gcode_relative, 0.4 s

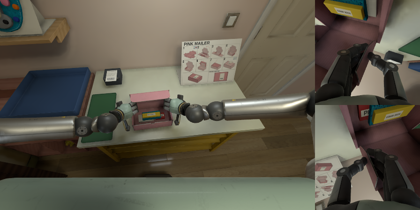R 551 -62 134, 70 39 -60, -26 92 29, 0, tips 0 -8 143, 23 6 146, 0 7 146, -23 7 147. L 523 140 135, 76 -23 -60, 5 95 -30, 0, tips 0 8 144, 23 -7 147, 0 -7 146, -23 -7 147. Base. Head 0 55. Camera 126 0 710, 57 0 -82, 0 -100 0

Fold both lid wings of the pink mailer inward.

T1 G91 G1 X-11.4 Y-2.7 Z-14.7 A0.9 B-12.1 C0.8 S0.5
T2 G91 G1 X-11.1 Y1.2 Z-14.7 A1.7 B-12.3 C-0.7 S0.2
